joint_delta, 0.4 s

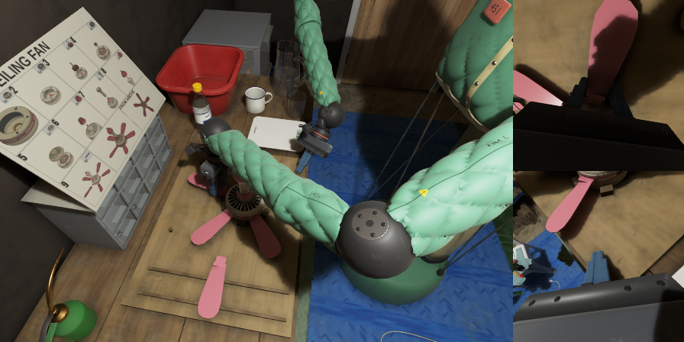R joints 67 41 -120 123 -3 -47 -97, 549 -30 27, 52 49 -70, 68 -73 0, 0. L joints 67 22 -92 80 -119 81 30, 831 32 42, 9 14 -99, -54 -83 -17, 41. Torso joints 797. Camera 745 593 792, -5 -63 -77, -100 9 -1

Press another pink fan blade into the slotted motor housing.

R500493494490514501497500 L500504500507500501503490 T499
